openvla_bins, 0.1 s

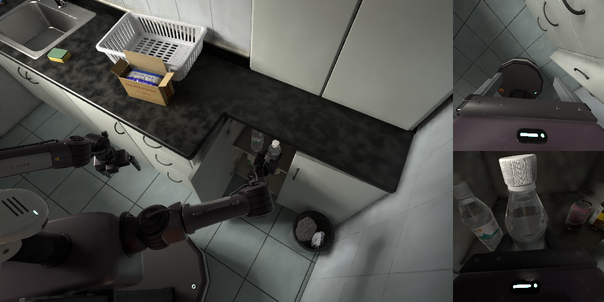R 240 9 1224, 52 -55 65, 84 44 -30, 58. L -411 80 973, 5 48 88, 97 -23 6, 110. Camera 1665, -6 -48 -88

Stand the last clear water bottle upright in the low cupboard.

133 122 134 128 128 128 107 128 128 128 128 128 128 255
